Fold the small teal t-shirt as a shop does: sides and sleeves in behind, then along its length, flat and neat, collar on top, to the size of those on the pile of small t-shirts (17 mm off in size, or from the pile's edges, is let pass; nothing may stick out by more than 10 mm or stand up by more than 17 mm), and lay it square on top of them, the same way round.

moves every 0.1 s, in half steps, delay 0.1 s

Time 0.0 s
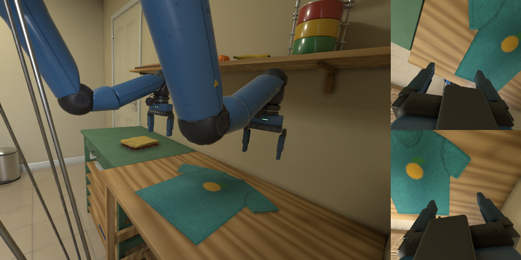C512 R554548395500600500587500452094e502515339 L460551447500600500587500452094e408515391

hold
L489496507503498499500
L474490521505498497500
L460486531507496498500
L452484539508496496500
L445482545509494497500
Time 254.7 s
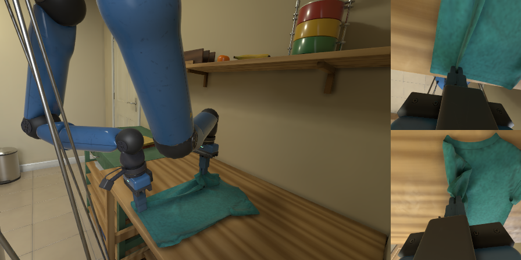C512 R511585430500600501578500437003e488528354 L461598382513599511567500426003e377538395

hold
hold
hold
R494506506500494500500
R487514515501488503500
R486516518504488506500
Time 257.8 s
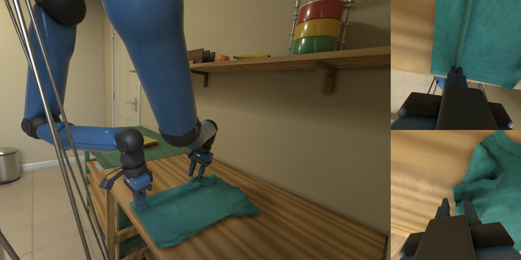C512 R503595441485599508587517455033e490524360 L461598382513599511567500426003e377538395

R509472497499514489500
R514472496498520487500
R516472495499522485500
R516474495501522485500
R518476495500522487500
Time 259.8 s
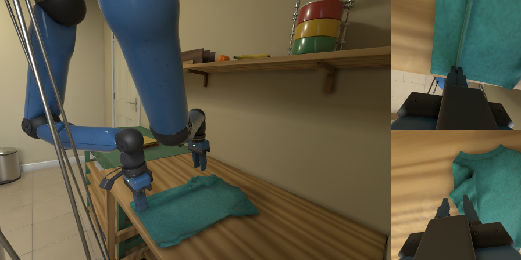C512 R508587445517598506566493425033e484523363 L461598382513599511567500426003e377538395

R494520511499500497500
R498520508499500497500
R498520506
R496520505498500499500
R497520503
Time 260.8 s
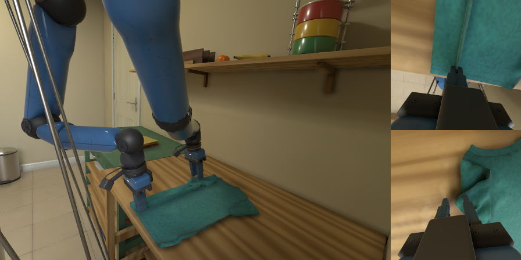C512 R506599448520598504565490425033e483516371 L461598382513599511567500426003e377538395

R500504500
hold
R500500500500500500492
hold
hold
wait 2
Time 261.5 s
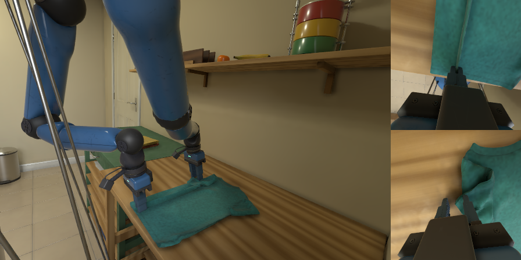C512 R506600448520598504565490425026e483516371 L461598382513599511567500426003e377538395

hold
R501500498500500500493
R504500495
R504500493500500500492
R504502493
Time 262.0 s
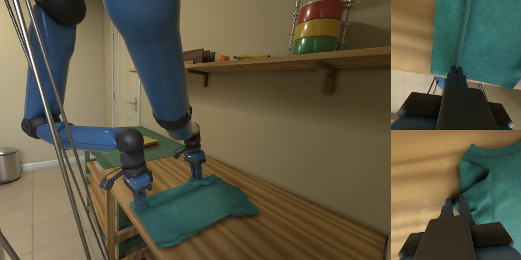C512 R507600448520598504565490425012e484517370 L461598382513599511567500426003e377538395

R506502494500500500495
R506500494500500500495
R504502495
R506502494
hold
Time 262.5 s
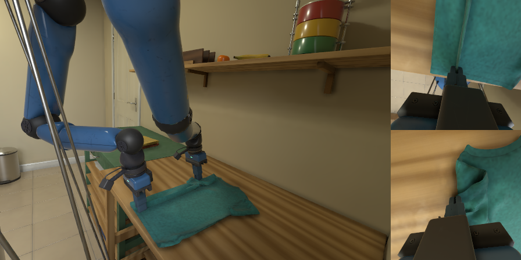C512 R508600446520598504565490425003e484518368 L461598382513599511567500426003e377538395

hold
R501502498
hold
hold
R501492496501500503500
R504480495504500506500
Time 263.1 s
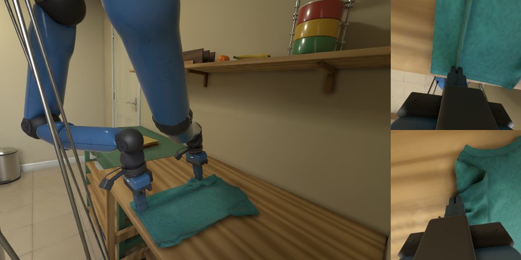C512 R508599445519598504565490425003e484520367 L461598382513599511567500426003e377538395

R504476495505500504500
R504476493505498504500
R504476493505498504500
R504478493503500503500
R504480493503500503500
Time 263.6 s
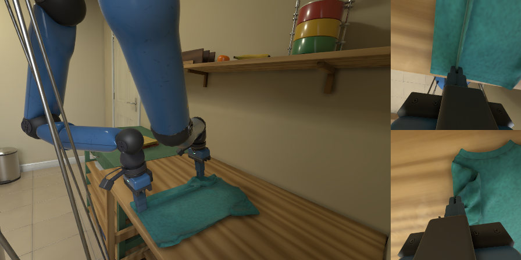C512 R510593444516598509566496425003e485524361 L461598382513599511567500426003e377538395

R507482492503500503500
R507482492503500503500
R508484490503498503500
R504490493
hold
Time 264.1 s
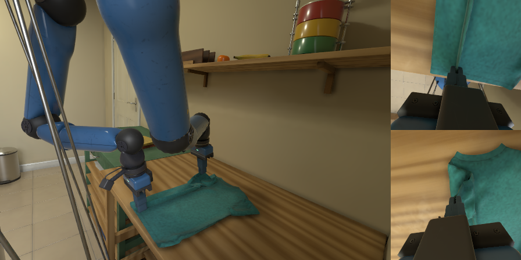C512 R511589441513598512567500426003e486527357 L461598382513599511567500426003e377538395

hold
hold
hold
R506496494502500501500
R513492487503500503500
R516490484504500506500
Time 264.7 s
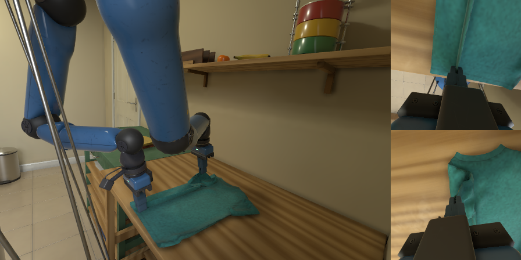C512 R512588441512598513567501426003e486528355 L461598382513599511567500426003e377538395

R516490484505500504500
R515490486503498503500
R513492487503498503500
R509494492
hold
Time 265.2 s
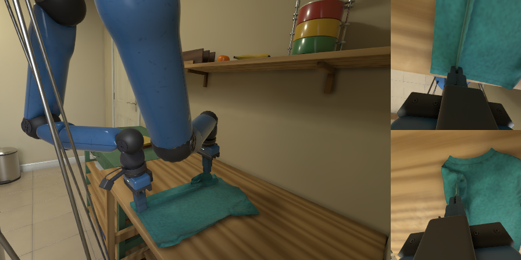C512 R516586437509598517568506427003e487530351 L461598382513599511567500426003e377538395

hold
hold
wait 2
R506490494501502503500
R513480485501502504500
R514480482499504504500
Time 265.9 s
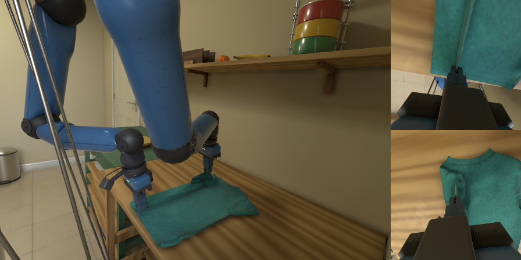C512 R517584436508598517567507426003e488531350 L461598382513599511567500426003e377538395

R514486482499504504500
R516490482501504504500
R517494480503504505500
R520502477503506505500
R523510476502508507500
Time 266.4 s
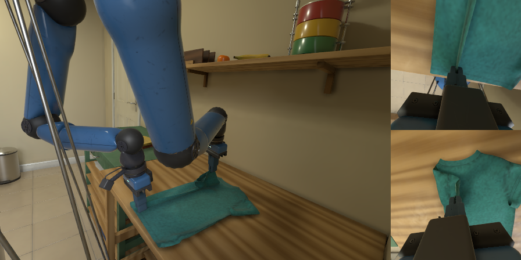C512 R522581430504598517564511424003e490532346 L461598382513599511567500426003e377538395

R523518476506508508500
R523522474506508508500
R521526473506508508500
R520526477506508506500
R517524480506508506500
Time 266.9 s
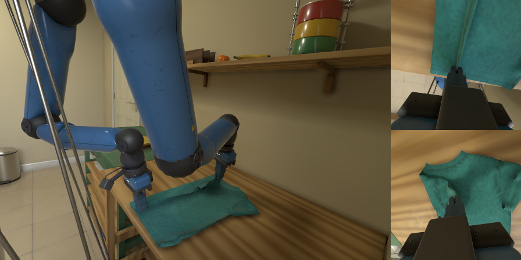C512 R528587423498598522556519420003e492534340 L461598382513599511567500426003e377538395

R516522482506506506500
R516522484504504506500
R513522485504504506500
R511522485504504506500
R509522486504504506500
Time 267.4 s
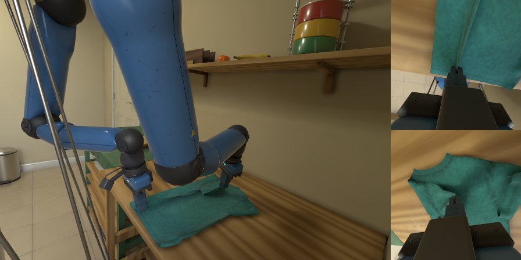C512 R532594419493596527551526418003e493536336 L461598382513599511567500426003e377538395

R508522488505504504500
R508520490505504504500
R504512493
R503504499
hold
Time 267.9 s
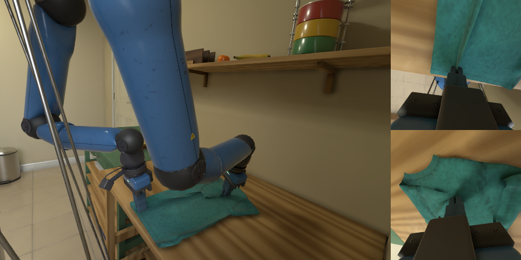C512 R534598416491595531547531418003e493536334 L461598382513599511567500426003e377538395

hold
hold
R491484508497498497500
R484470518496496494500
R482464524494494494500
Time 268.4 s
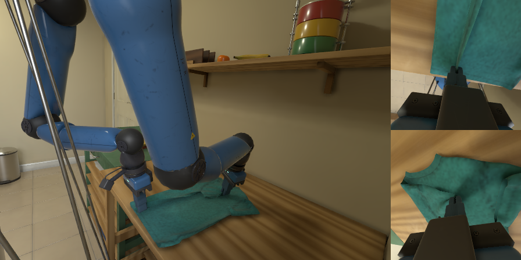C512 R533595418493596529549528418003e492536335 L461598382513599511567500426003e377538395

R481466525494494494500
R481464527494494492500
R476462528492494491500
R473458531492494491500
R472456535492494491500
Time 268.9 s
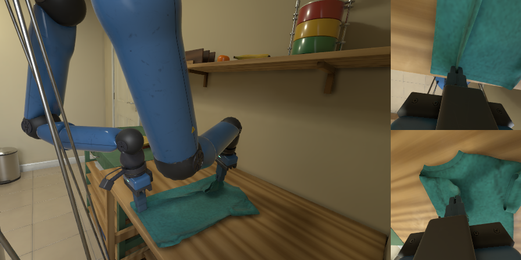C512 R527585426499598522556519419003e491534342 L461598382513599511567500426003e377538395

R469456536490492491500
R466456539490490491500
R466460539492492491500
R469466536494494492500
R472474533496494494500
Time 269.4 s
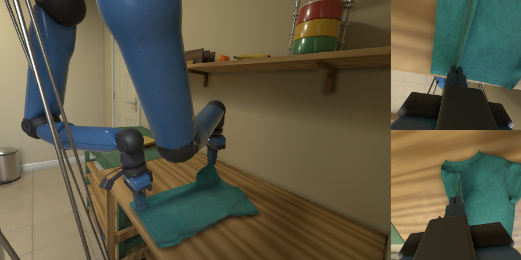C512 R518574436506599515563508423003e489529353 L461598382513599511567500426003e377538395

R473480531496496494500
R473484531498496493500
R473486531498496493500
R476486528497498495500
R477490524499498497500
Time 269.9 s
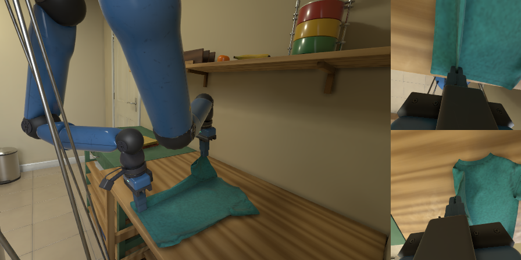C512 R510569445511599512566501425003e486524361 L461598382513599511567500426003e377538395

R484492518499498497500
R491496510
R503502499
R510510489501500503500
R520518477503502505500
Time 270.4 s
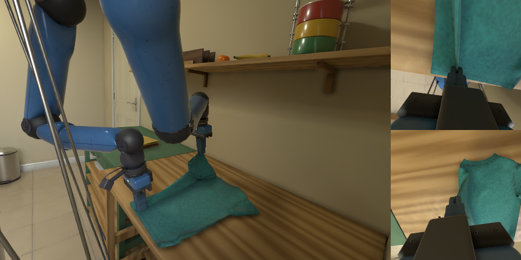C512 R509570446512599512567501425003e486523362 L461598382513599511567500426003e377538395

R526524471504504506500
R528530467504504508500
R530532468504506508500
R530532468504506508500
R528534467506506508500
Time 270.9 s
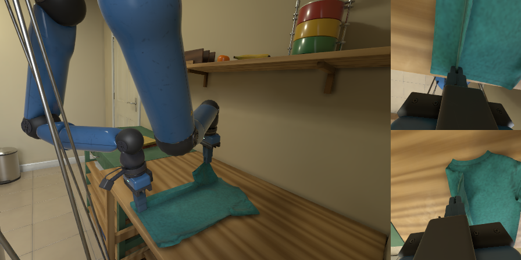C512 R517578438506599515563508423003e489528353 L461598382513599511567500426003e377538395

R529536469508508509500
R528538467509508511500
R527538469510508509500
R526536471508508509500
R524534472508506509500
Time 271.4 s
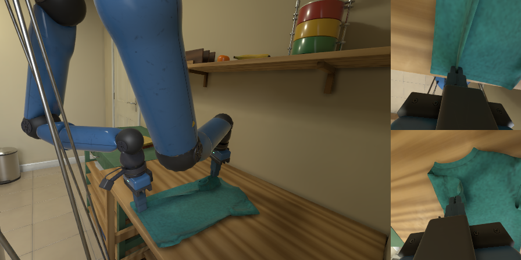C512 R525588429498597522555520419003e491533344 L461598382513599511567500426003e377538395

R521532475508506507500
R518532476506506506500
R518528478506506508500
R518528478506506506500
R516524482504504506500
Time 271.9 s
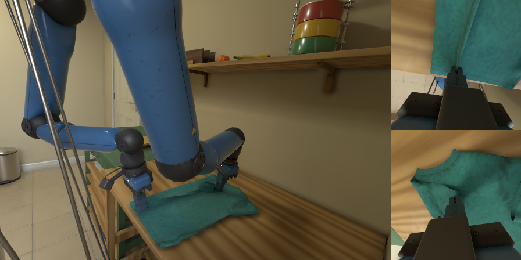C512 R530597423492595529549529418003e493535338 L461598382513599511567500426003e377538395

R509514490503502503500
R501504496
hold
hold
R500500500
hold
